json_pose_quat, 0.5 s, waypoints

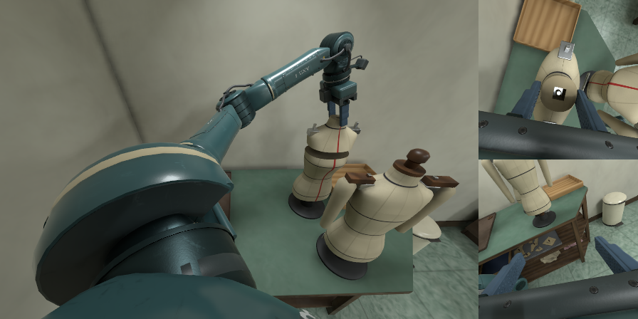R 320 -315 975, 57 71 -42, 75 -66 -9, 110. L 607 368 1162, 35 -15 -93, -40 -92 0, 54. Base. Head 61 37. Camera 72 76 1374, 39 70 -60, 87 -49 0
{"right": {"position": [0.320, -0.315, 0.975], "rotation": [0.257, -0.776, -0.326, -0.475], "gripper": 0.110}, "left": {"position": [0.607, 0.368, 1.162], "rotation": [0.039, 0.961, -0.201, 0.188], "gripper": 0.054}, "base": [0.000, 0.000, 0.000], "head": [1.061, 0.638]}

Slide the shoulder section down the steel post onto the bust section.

{"left": {"position": [0.607, 0.367, 1.133], "gripper": 0.044}}
